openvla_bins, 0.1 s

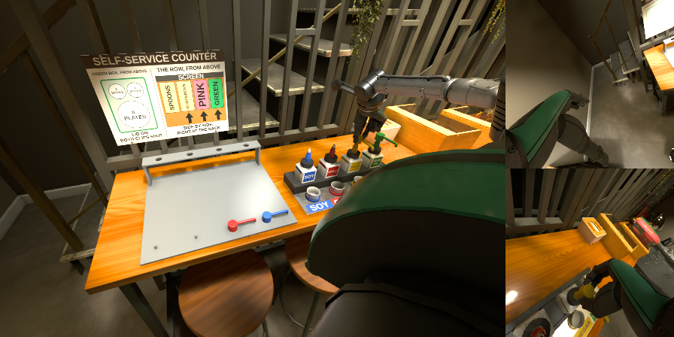R 362 -107 746, -4 80 60, 72 -39 57, 20, tips 15 29 124, 24 64 125, 6 65 125, -10 43 56, -22 42 51. L -492 61 -112, -1 81 59, 71 42 -57, 96, tips 15 12 123, 21 -106 124, 4 -106 125, -13 -107 122, -28 -104 102. Base. Head -45 36. Camera 523, 1 -81 -59

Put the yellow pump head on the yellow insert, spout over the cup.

128 128 128 128 128 128 57 128 125 128 129 130 128 128 129 128 128 128 128 128 128 128 128 128 128 128 128 128 255 128 128 128 128 128 128 128 128 128 128 128 128 128 128 128 128 128 128 128 128
